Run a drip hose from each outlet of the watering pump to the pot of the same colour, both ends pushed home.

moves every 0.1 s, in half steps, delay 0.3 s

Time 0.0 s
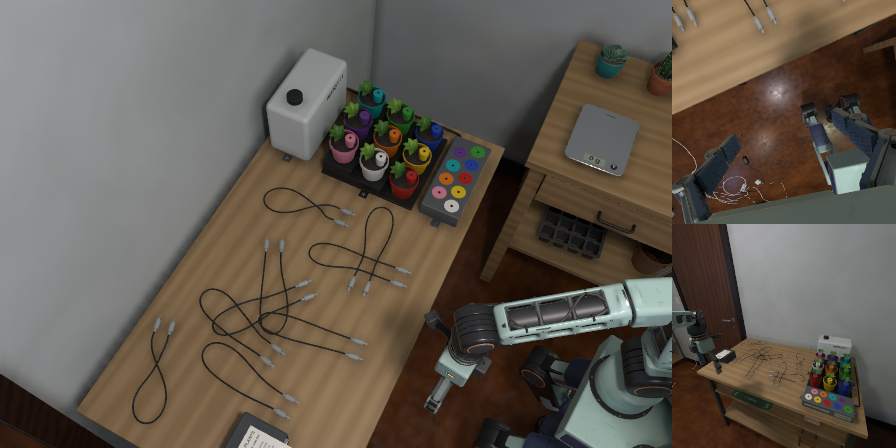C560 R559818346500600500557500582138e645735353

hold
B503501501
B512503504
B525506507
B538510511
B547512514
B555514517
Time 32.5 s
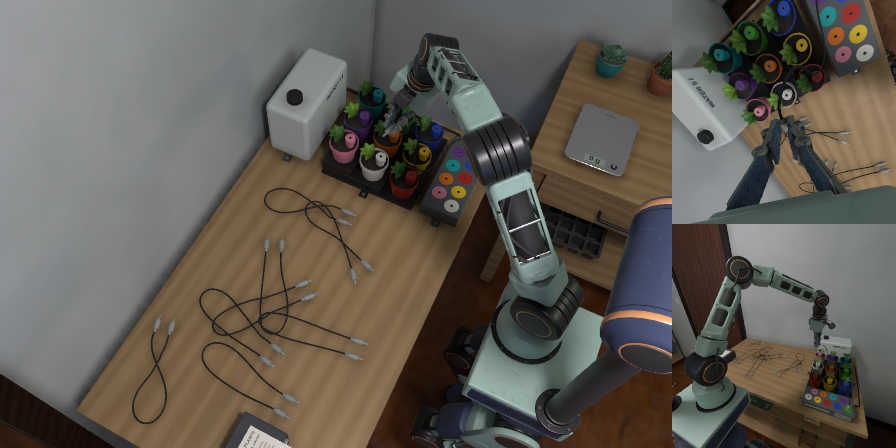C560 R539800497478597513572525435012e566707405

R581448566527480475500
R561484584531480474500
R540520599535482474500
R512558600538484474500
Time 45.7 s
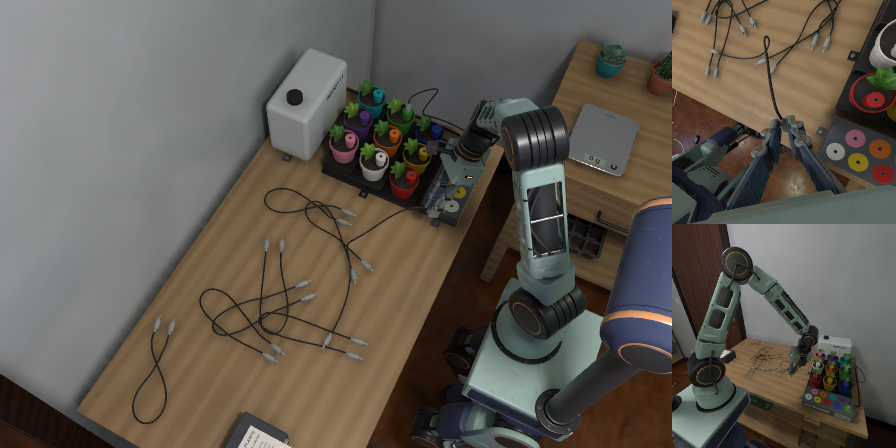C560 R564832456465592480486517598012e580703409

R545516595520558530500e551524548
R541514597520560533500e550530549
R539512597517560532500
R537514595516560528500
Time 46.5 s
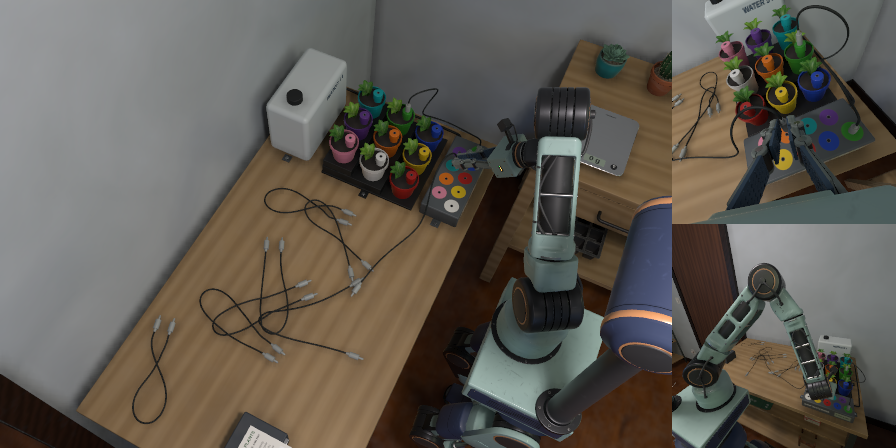C560 R586840498440567545563504578012e599716432

R505534540505526504500
R499536520505512504500
R496524505
hold
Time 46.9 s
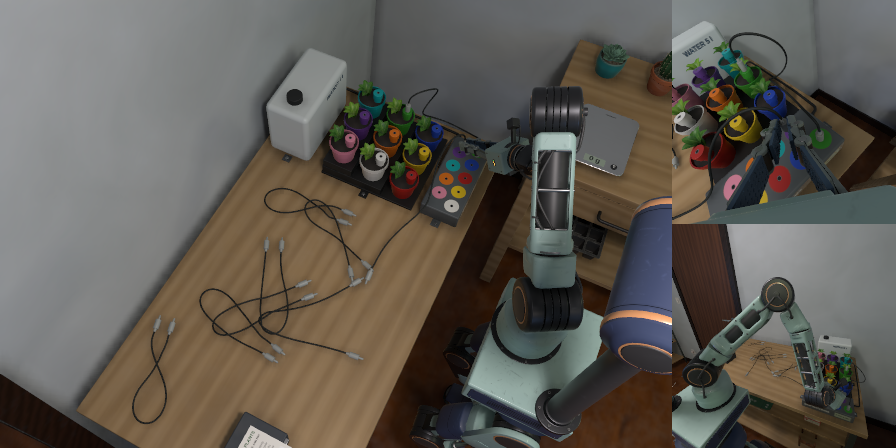C560 R593847513454559566585507552012e600724440

hold
hold
hold
hold
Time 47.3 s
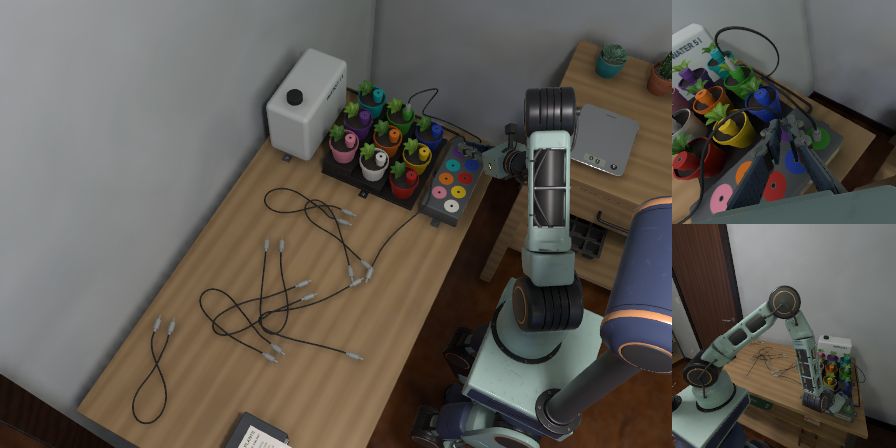C560 R593851515456557569587507550012e600729444

R498502504
R496504505501500502500
R496506505
R499506503
R500508500
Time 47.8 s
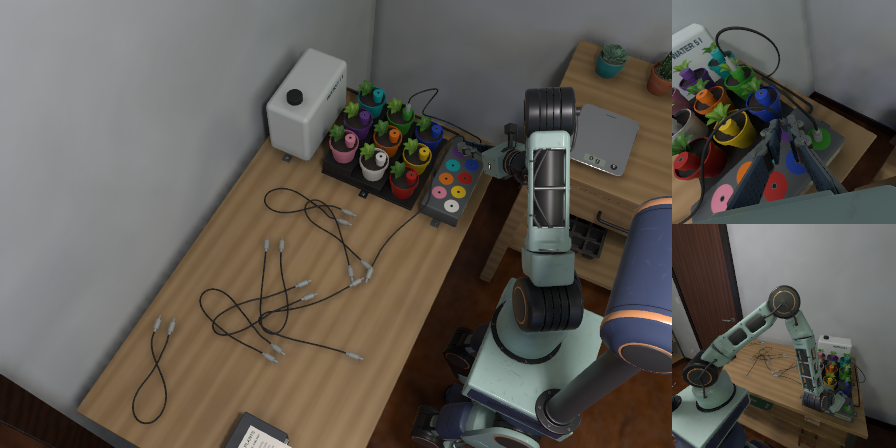C560 R592851515456558569586507550012e599729444

R500508500
R500510500
R499514498
R501520497496500498500
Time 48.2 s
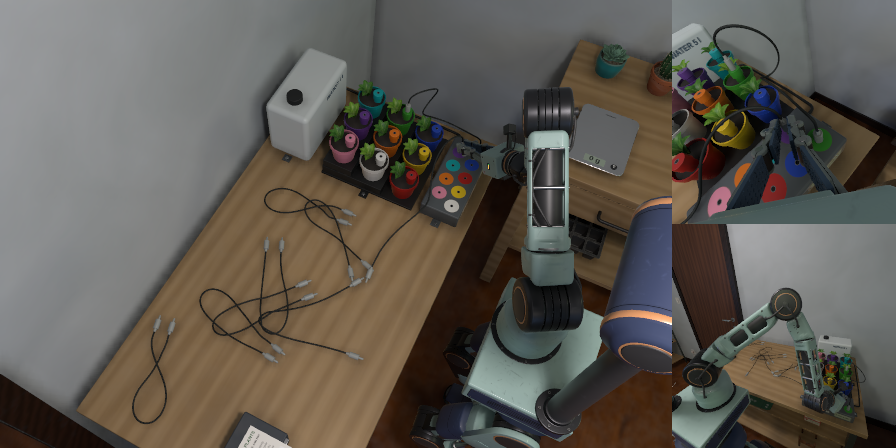C560 R592853515455557569586507550012e600731445

R499530496492500496500
R500538493491500494500
R502548492489500495500
R502548492488500496500
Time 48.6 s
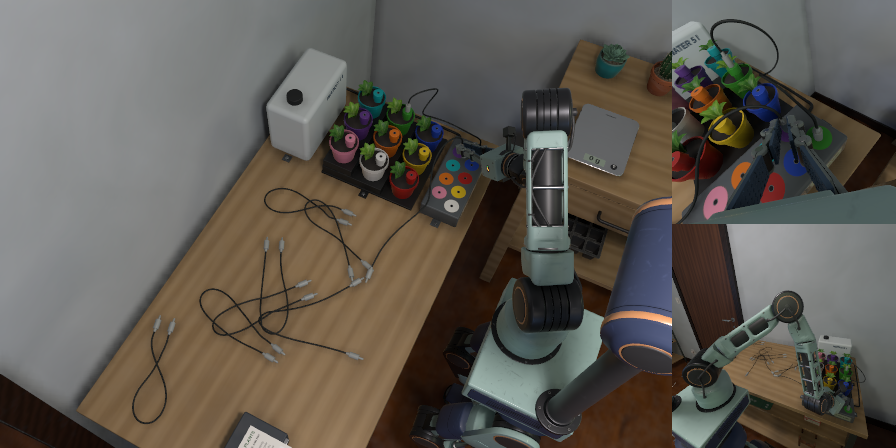C560 R592855515455557569586507550012e599733446

R501548490487500494500
R501548490
R502544492
R499522496493500497500
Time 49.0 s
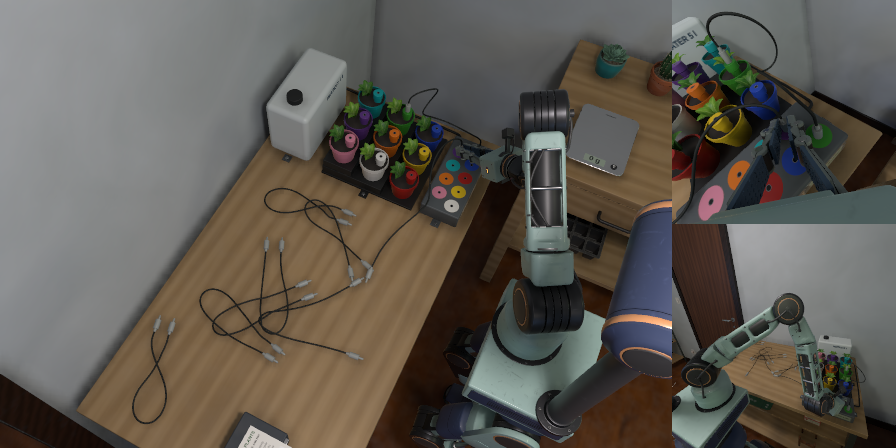C560 R592856515455557569586507550012e599735448

R500498500501500502500
R498494501
hold
hold
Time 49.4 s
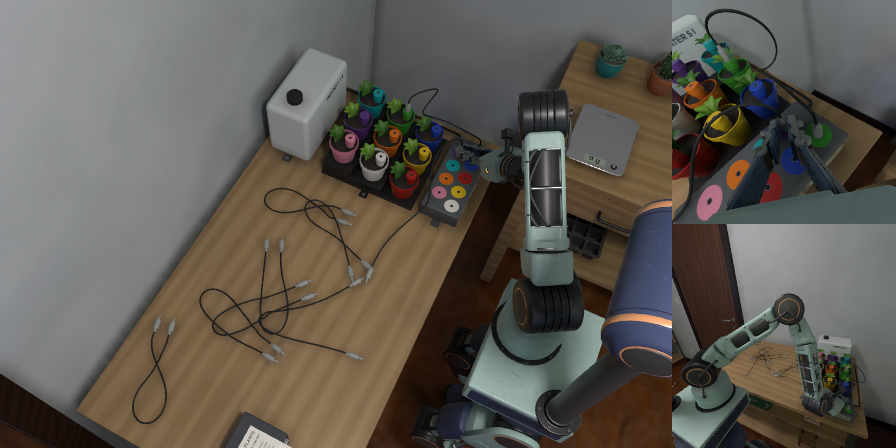C560 R592857515456557569586506550012e599735448

R500496500501500502511
R500500500
R502504499501500502500
R504502495e510500501
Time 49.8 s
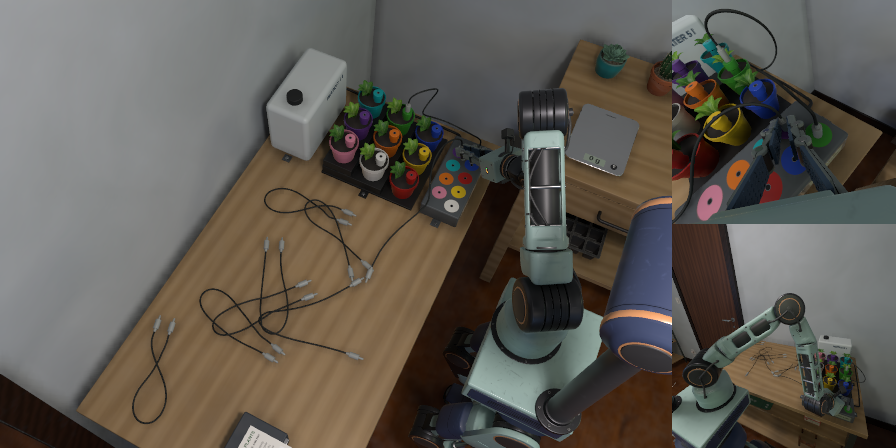C560 R592857515456558569586507550012e599734447

R512482482497500499500e514476486
R520458469491502501500
R520424462478504503500
R515400461466504506500
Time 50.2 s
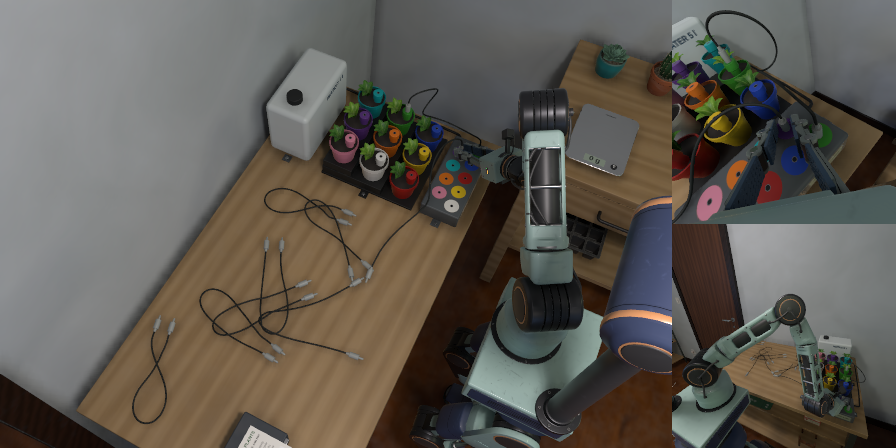C560 R592857515455557569586507550024e600735447

R503394469458504509500e513400397
R494404480456506510500
R478416478453508510500
R454432461448510508500
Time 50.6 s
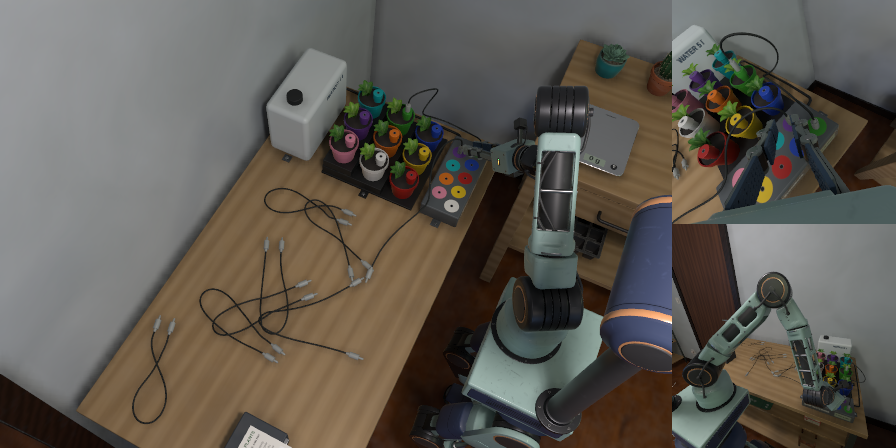C560 R595845509455563563587514547024e602718434

R438456443446512505500
R425476432445512501500
R418494425450512497500
R414506423453512495500
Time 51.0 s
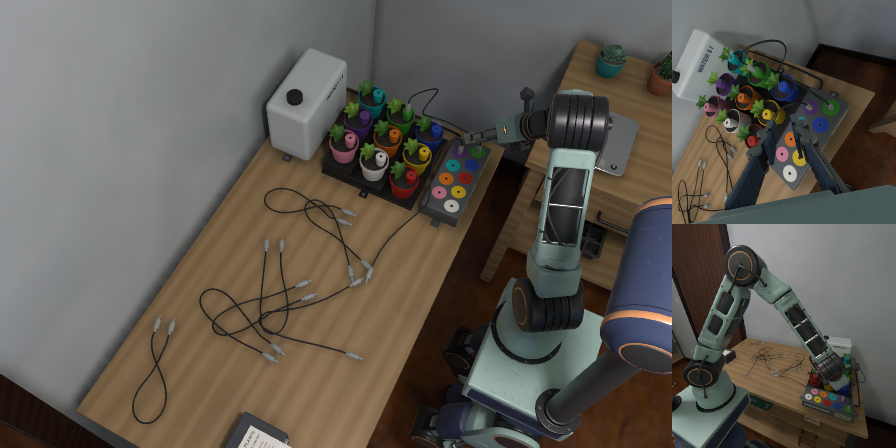C560 R591824501452579539587537532024e599706418

R414514423455510494500
R415522424452510493500
R417530426451512492500
R417538426449512489500
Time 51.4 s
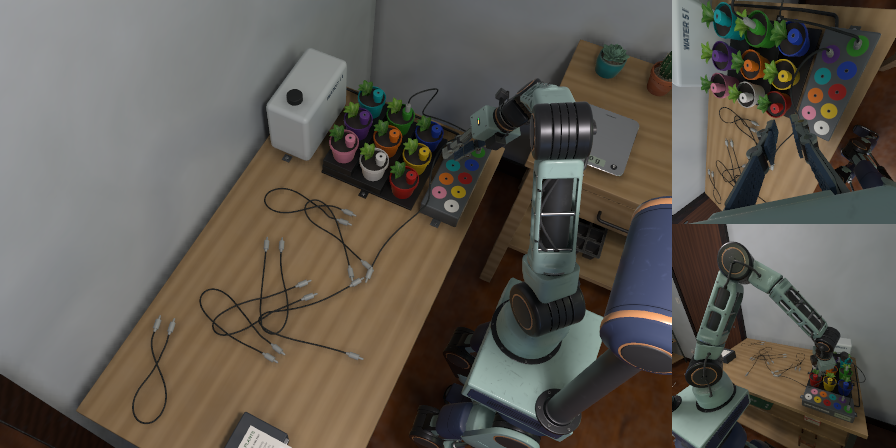C560 R574821486455589512589544508024e590703412

R419546429449512486500
R423558436453514484500
R429570441456514481500
R434582445458514480500
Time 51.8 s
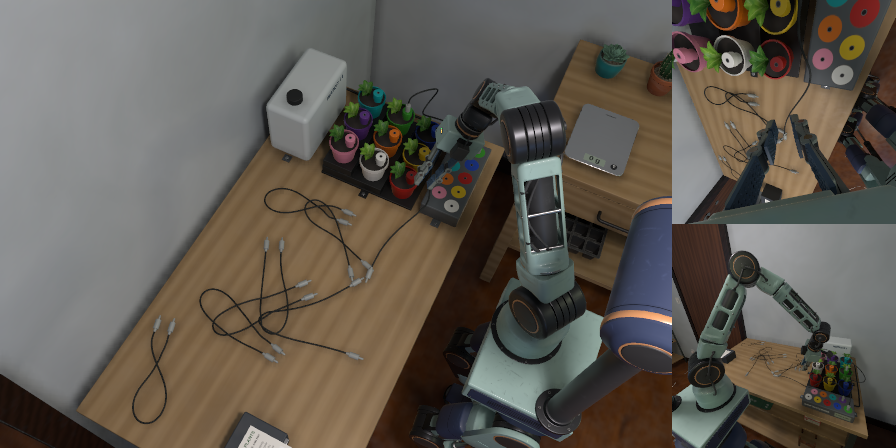C560 R556827470461590482592537486024e579707415

R442584450462512482500
R453576459469510487500
R470560470477506491500
R483546478487504494500
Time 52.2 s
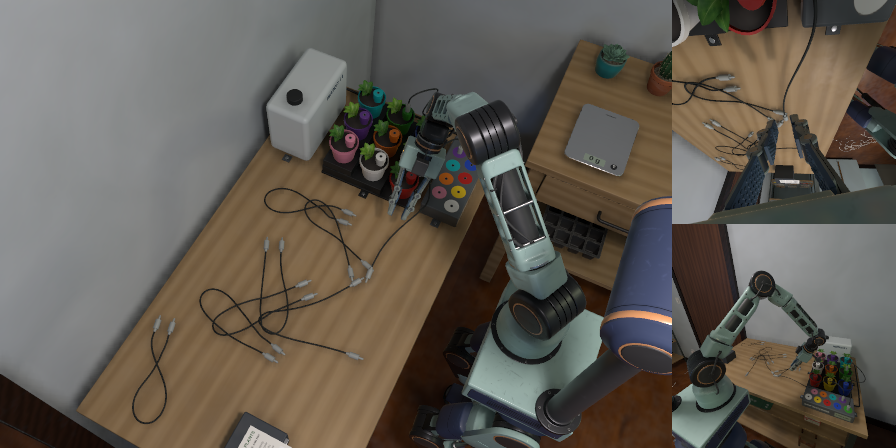C560 R540842457471585455593515467024e564721425

R489540481493504497500
R490536475
R489534473
R489534473
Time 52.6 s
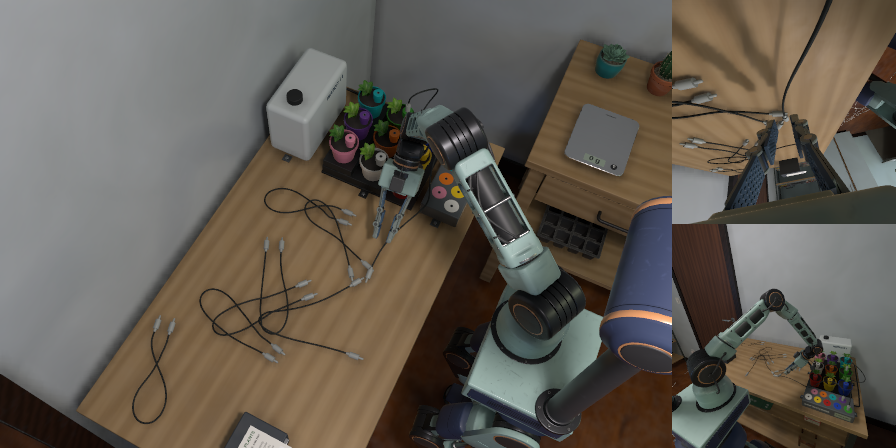C560 R533854450475577442592501462024e556735433

R492530477
R498524479
R513514479500498500500
R532506479500494500500
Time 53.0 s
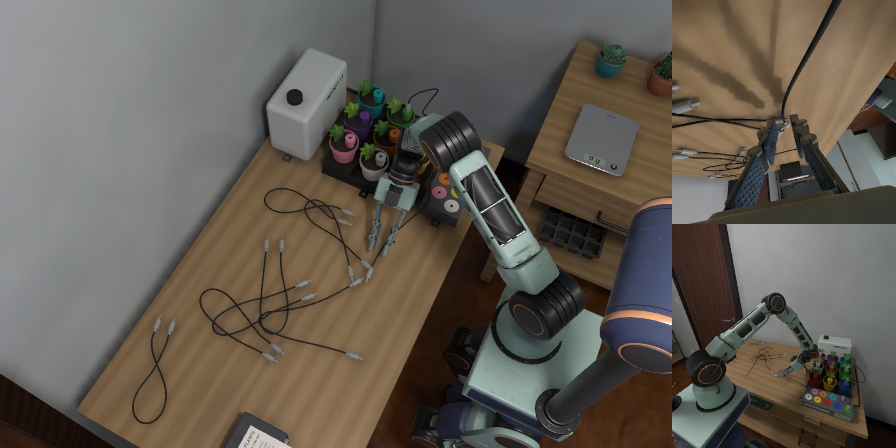C560 R530863444474577441592500460024e554739434

R545500477500490500500
R549500477500490500500
R542498479500490500500
R532494486500490500500
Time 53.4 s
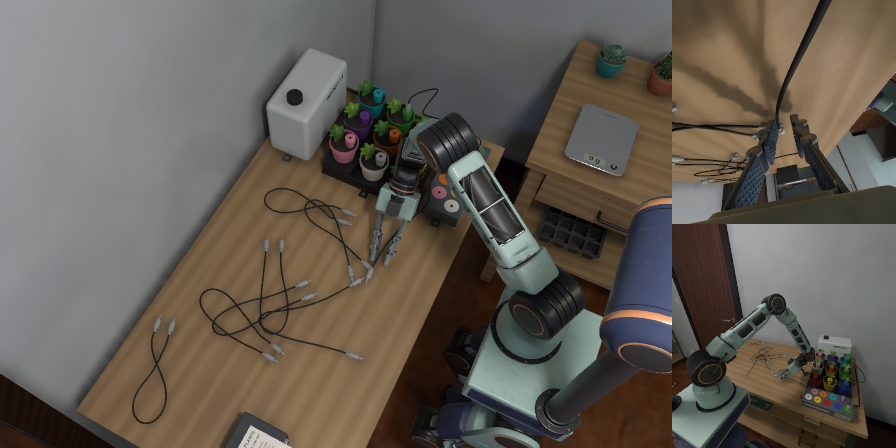C560 R532867440475577441592500461024e553739434

R513486494
R493476500
R481472503499498498500
R476474504
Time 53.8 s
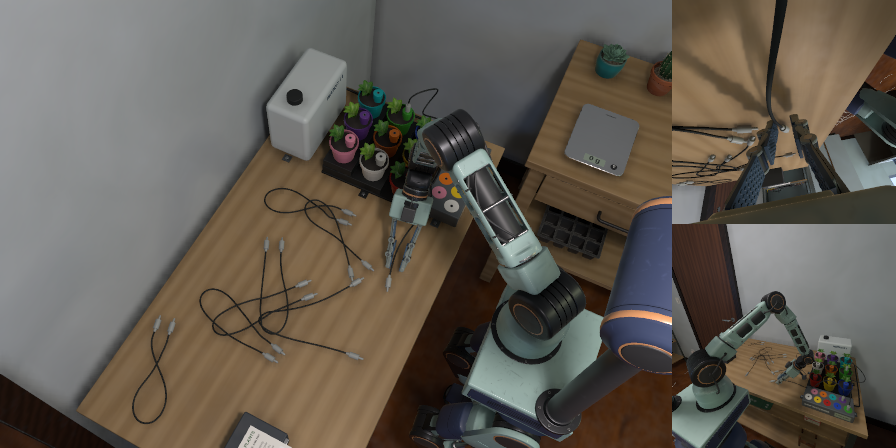C560 R542866435480577439595501469024e555737433

R481482503
R491492501
hold
hold
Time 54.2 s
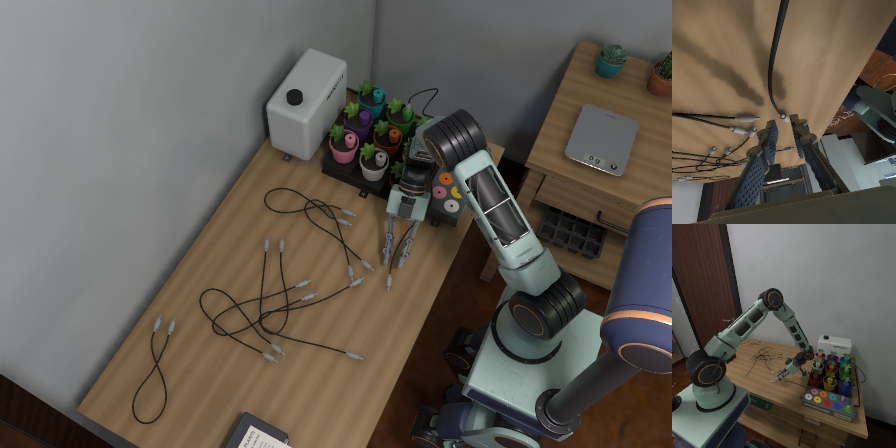C560 R539861435481577438595500470024e555734431

hold
R500500500
hold
hold
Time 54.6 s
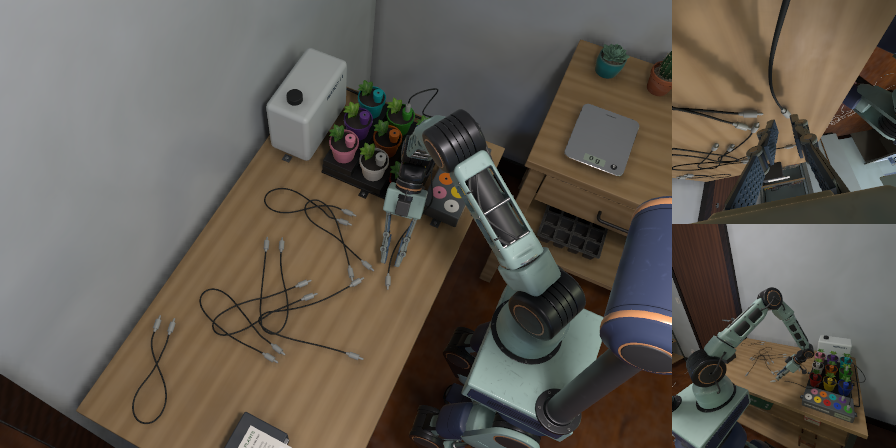C560 R537860436481576438595500470024e555733430

hold
hold
hold
hold
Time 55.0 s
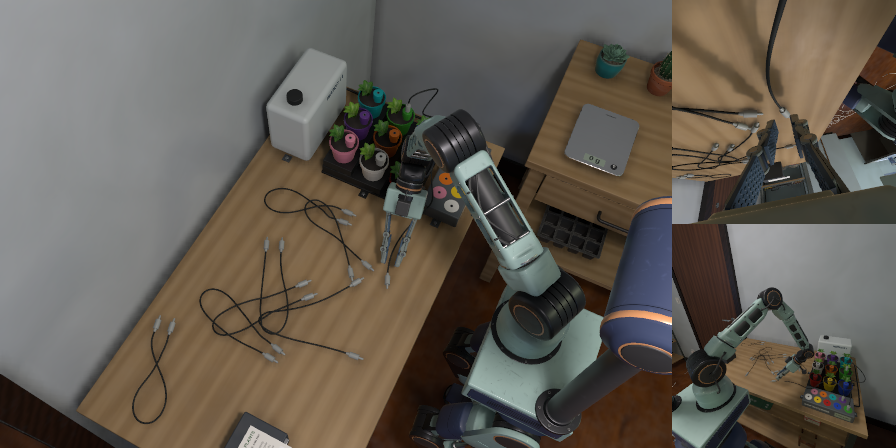C560 R537860436481576438595500470024e555733430

hold
hold
hold
hold
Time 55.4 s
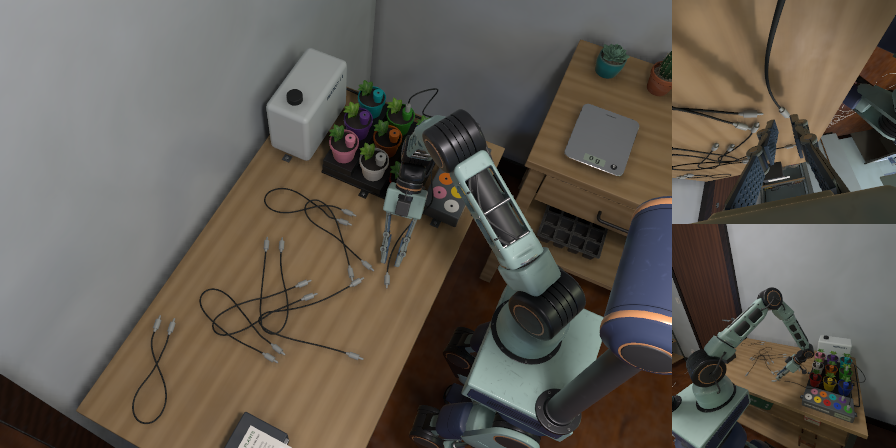C560 R537860436481576438595500470024e555733430

hold
R498506501494492502500
R496514501487484502500
R492520498485480503500
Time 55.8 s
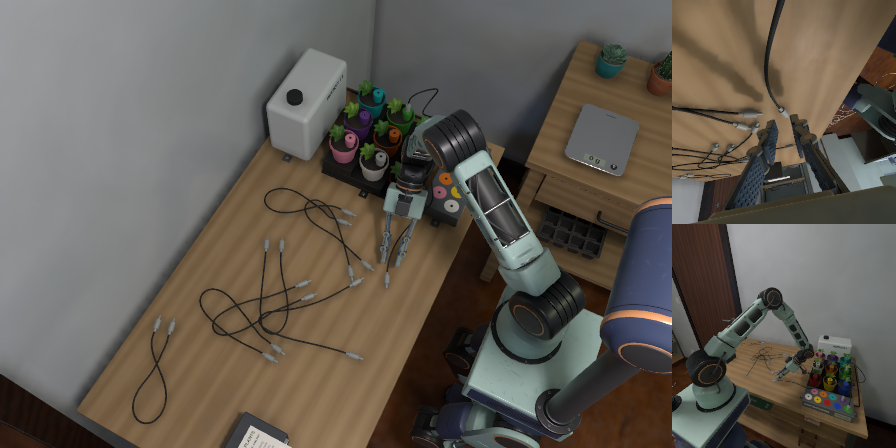C560 R537860436481576438595500470024e555733430

R491522494485480503500
R492526488485480503500
R492528484485482503500
R494526480489490502500
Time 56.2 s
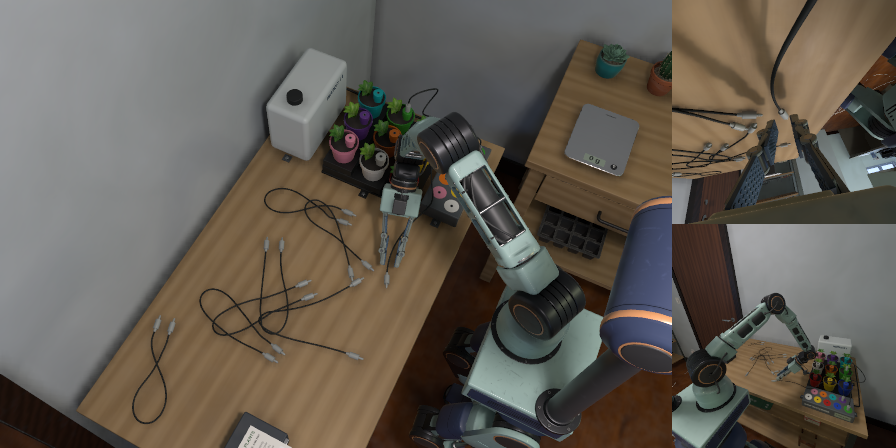C560 R537862436486571431598499480024e553740434

R498520479
R499514481
R498510487
R498506494
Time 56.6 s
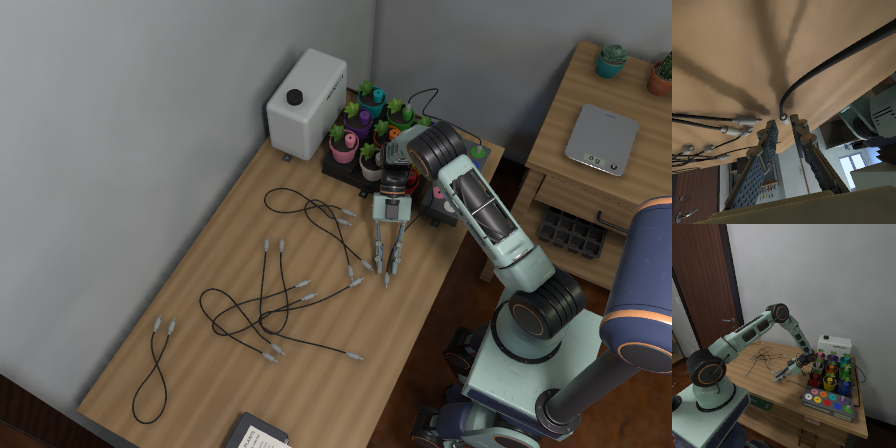C560 R535868432494564423600500492024e550751437

hold
hold
R499504498500498500476
hold
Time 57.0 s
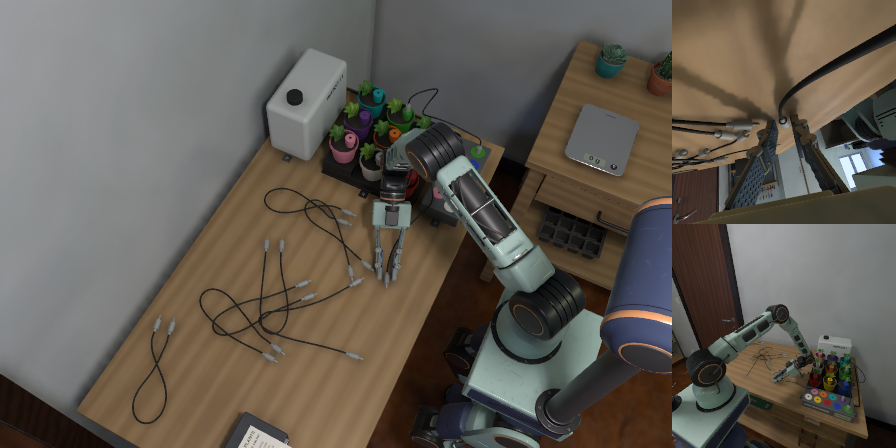C560 R535870430493564423600500492023e549751437

hold
hold
R503502498
hold
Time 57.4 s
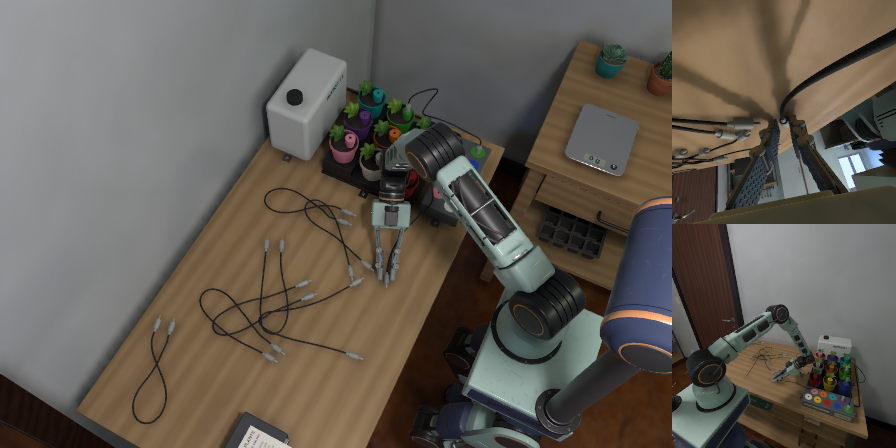C560 R534870430494563423600501492014e549752437

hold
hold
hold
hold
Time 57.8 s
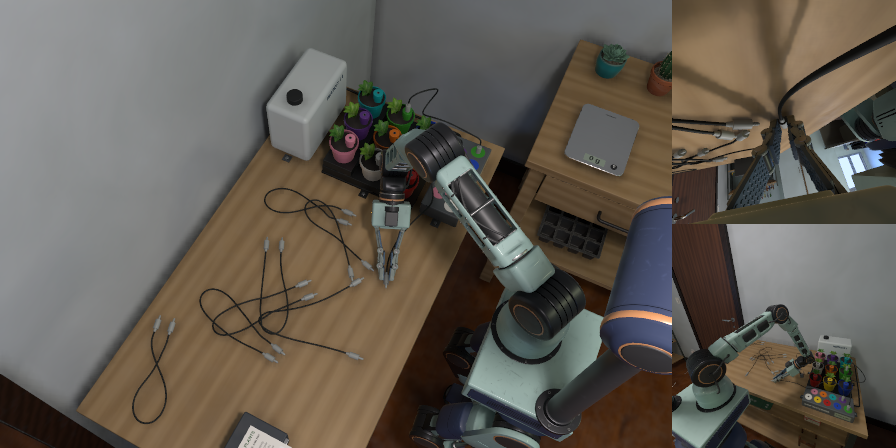C560 R535870429494563423600500492012e549752437

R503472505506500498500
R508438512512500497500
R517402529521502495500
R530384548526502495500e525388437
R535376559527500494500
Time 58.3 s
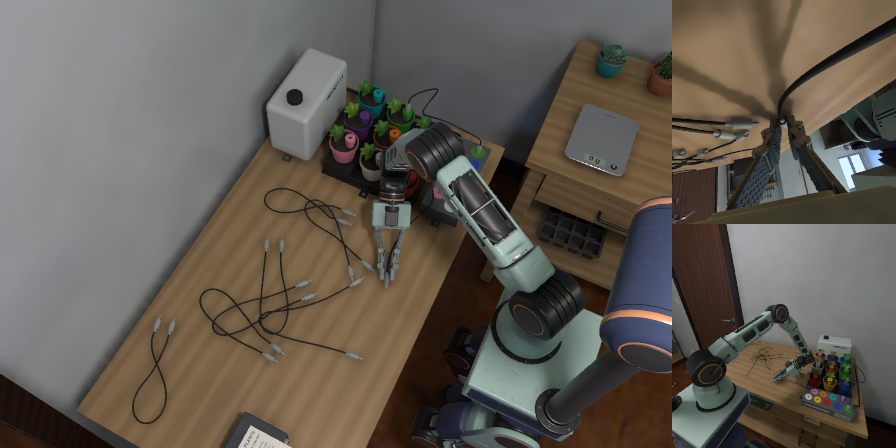C560 R535868430494565424600500492012e549749436

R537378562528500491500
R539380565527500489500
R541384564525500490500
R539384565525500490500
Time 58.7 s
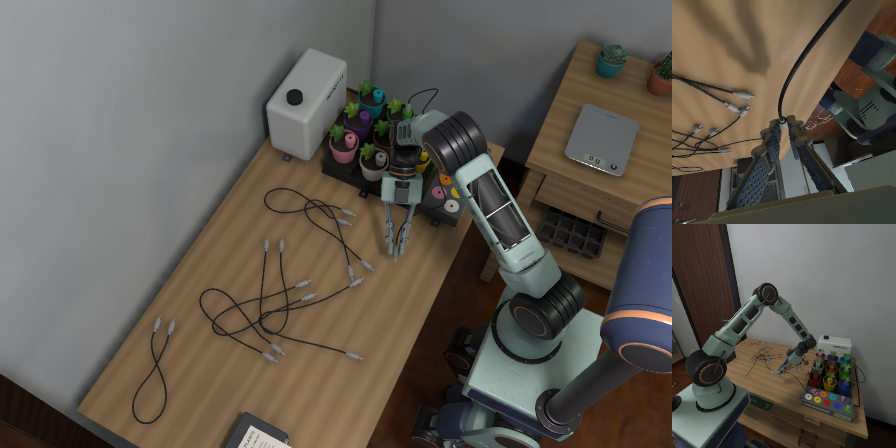C560 R540845438495578437600498491014e555726424

R538382568528500491500
R539382565529500490500
R538384568529500493500
R536388572529500493500
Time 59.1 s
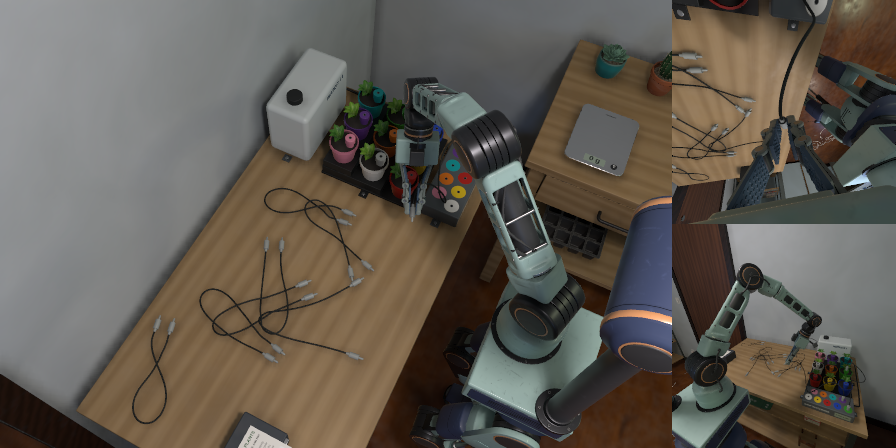C560 R549819452501589454599494489012e564711411

R534392579529500493500
R525410591532500493500
R513434605534500494500
R495470619535500495500
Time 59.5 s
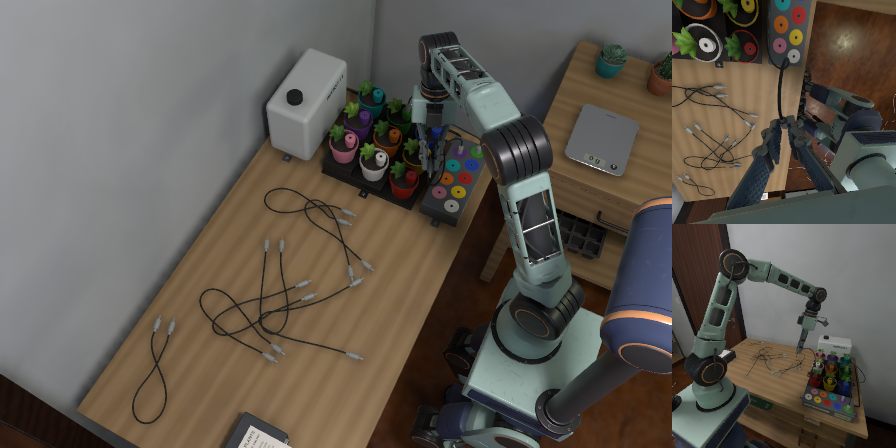C560 R557794467506597475599491487012e573703402

R479506623535500498500
R462538619535500498500
R448560609538500499500
R432578589540500499500
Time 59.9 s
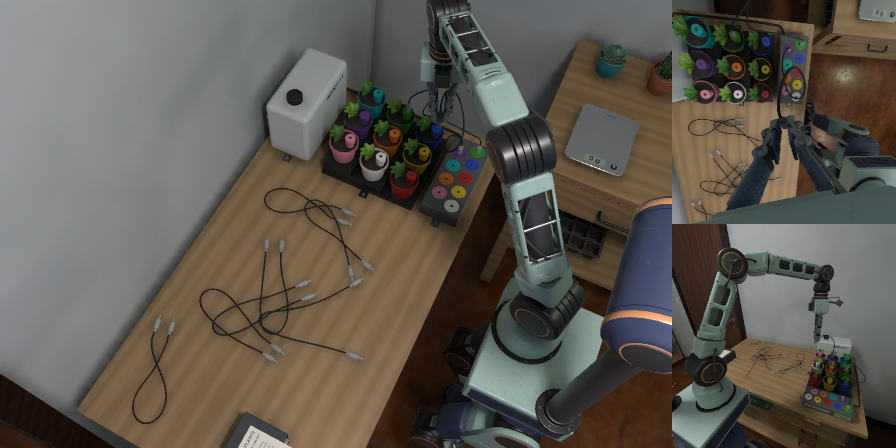C560 R561779489510600499598490484012e573703404

R418592567540500499500
R406602536540500499500
R401606514540498499500e416538460
R399608500536498500500e404552458
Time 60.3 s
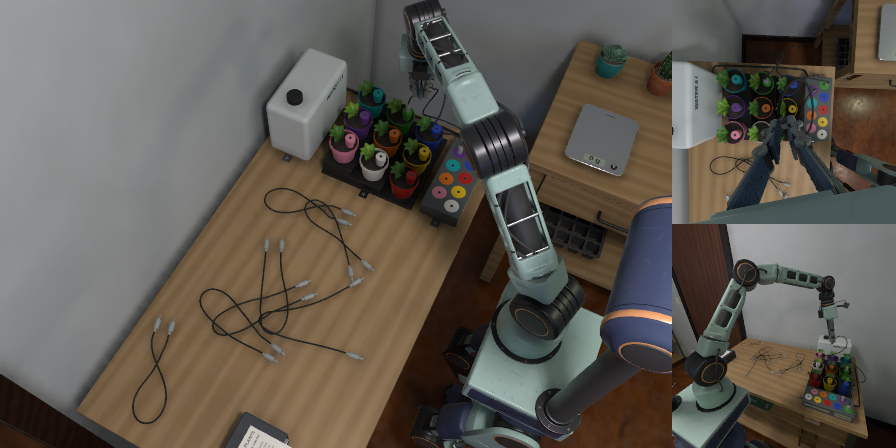C560 R551790512512596524598493481012e564711410

R406606500532500500500e402570465
R431588522524500500500
R458564545519500499500
R482538553512500499500
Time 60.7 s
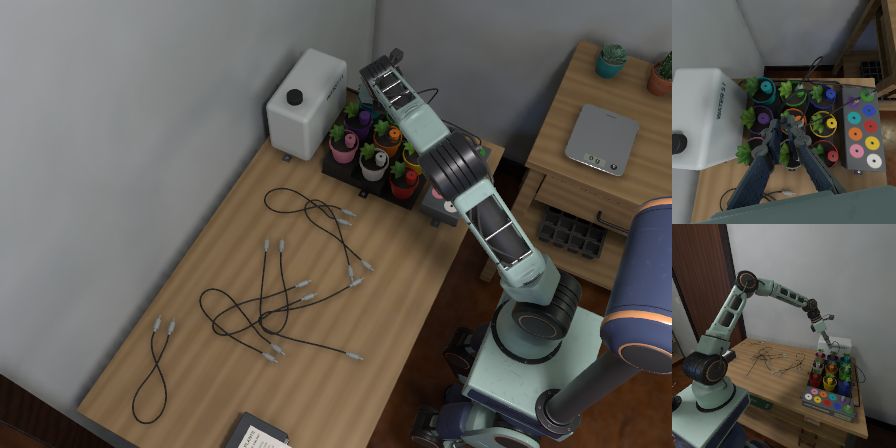C560 R531812517513586550598497480012e546719405

R501518545506498501500
R505506526
hold
R500502500502500499500
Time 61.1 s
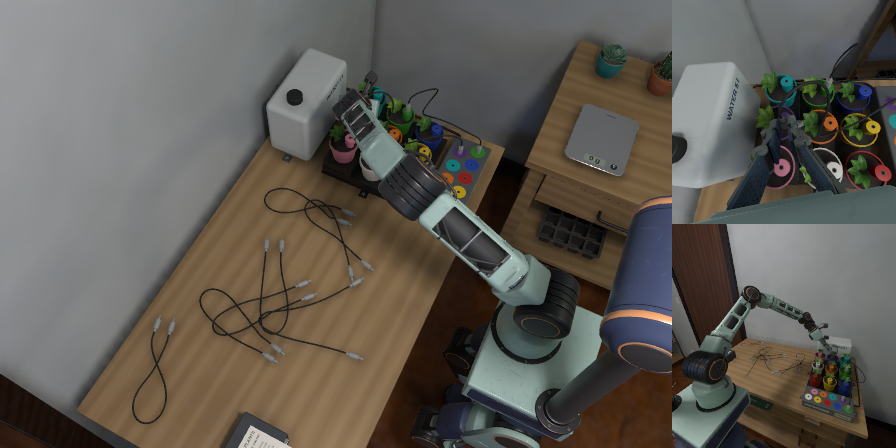C560 R521826526514578561598499479012e534734406

hold
hold
hold
hold
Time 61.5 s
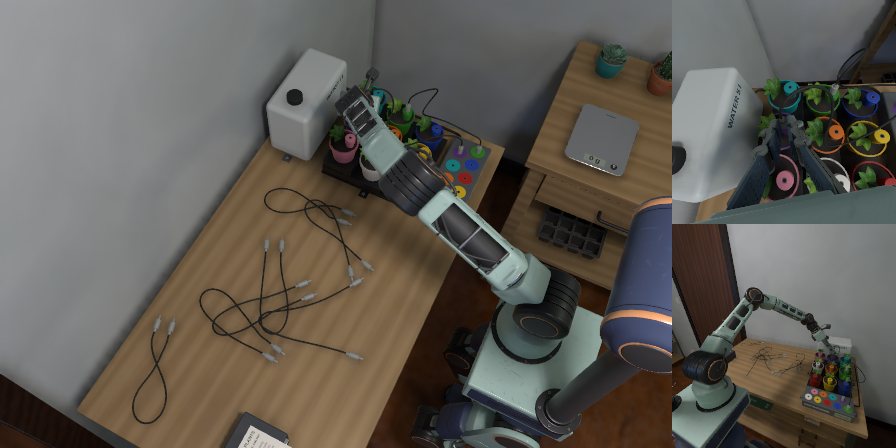C560 R522826529513577562598500480012e534735408

R500506500499500503500
R502510499501500504500
R503510501
R500510500501500502500
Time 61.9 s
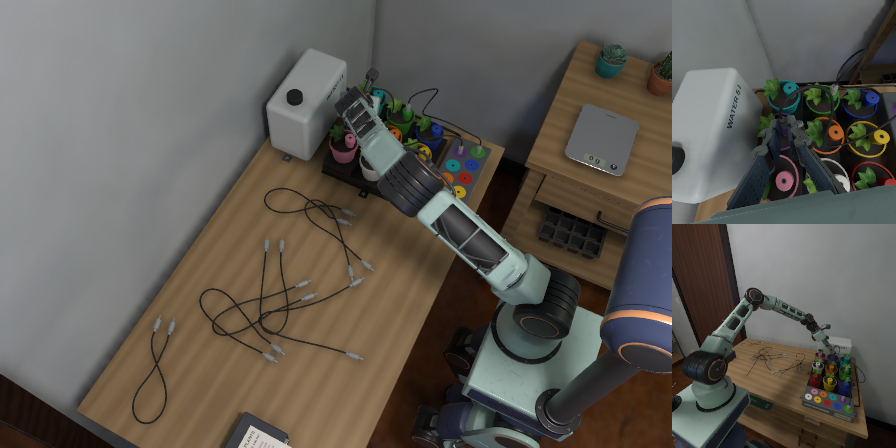C560 R522827529513577563598500479012e534736408

R500512500
R500516500
R501522497497500499500
R501536497493500500500
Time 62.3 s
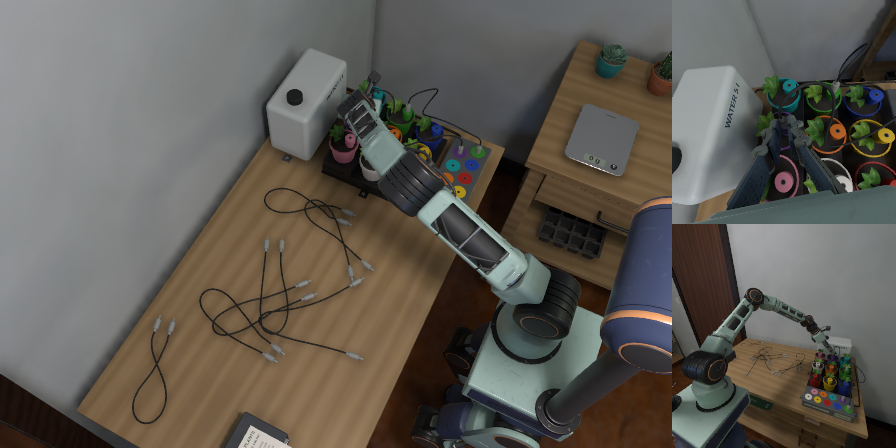C560 R522829529512577563598502479012e534736409

R502554496490502499500
R503568493486502497500
R501572487
R501570483
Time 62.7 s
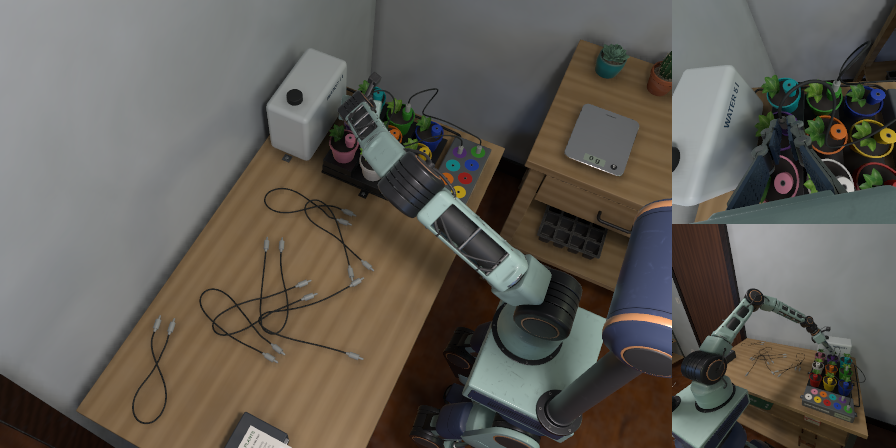C560 R522830529511576564598503480012e534737409

R500558478
R500544478
R498520482493500500500
R496494483498500501500
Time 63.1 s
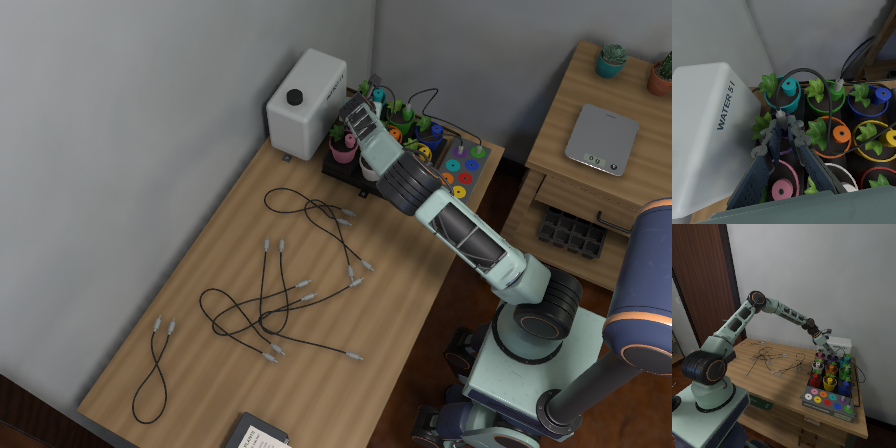C560 R523833531512577563598502479012e533739411

R494488484500500500500
hold
hold
hold
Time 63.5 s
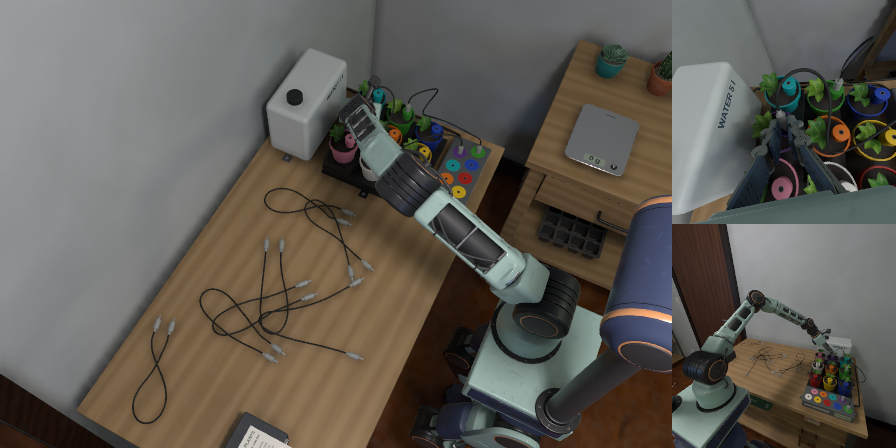C560 R522833529512576563598502480012e533738409

hold
hold
R506472498497500502500
R516440494491502504500
R538408484483502507500
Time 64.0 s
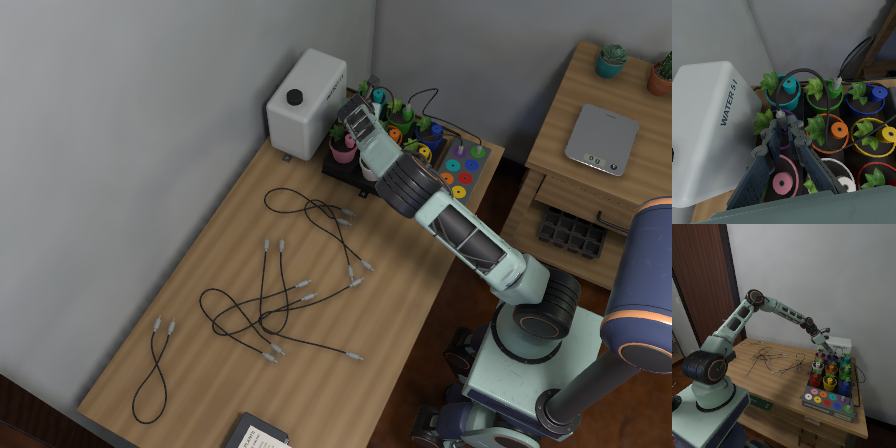C560 R522832529512576563598502480012e533738409

R559392473476504507500
R573390454470504506500
R574402438465504505500
R571420419462506504500
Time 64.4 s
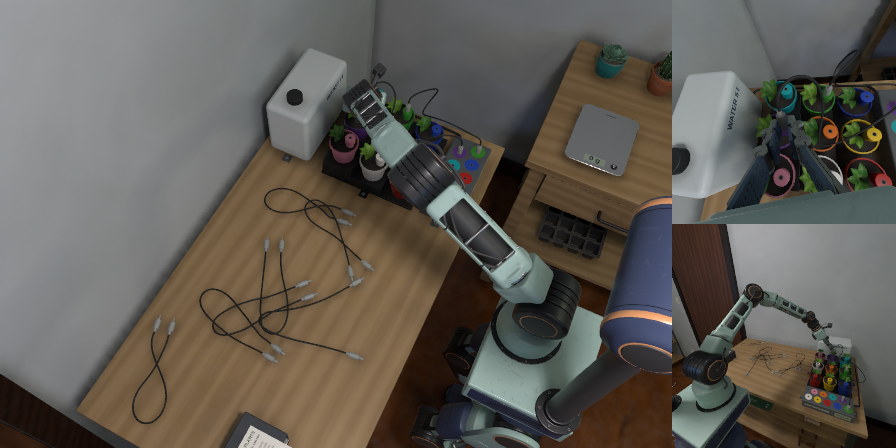C560 R525821527510580559598503479012e540728409

R565434403462506501500
R558454389461506500500
R548474381461508500500
R537504379462508501500
